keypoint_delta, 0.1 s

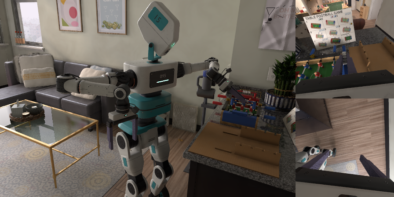R -108 577 973, 0 100 0, -76 0 -65, 128. L 606 469 1310, 73 57 -39, -47 0 -88, 15. Base. Camera 655, 1 34 94, 100 -2 0

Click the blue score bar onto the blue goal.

R500500500500501499500500499 L499521514507500514493500487 B500500500
